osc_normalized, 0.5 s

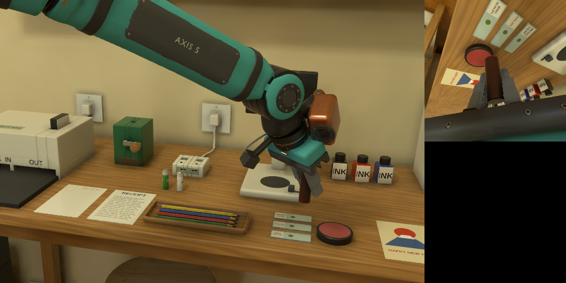R 586 -549 101, 36 -35 -87, 70 71 0, 21. Camera -247 -532 455, 93 20 -32, 21 -98 2

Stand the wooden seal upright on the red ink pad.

[-0.045, -0.125, -0.031, 0.000, 0.000, 0.000, 1.00]
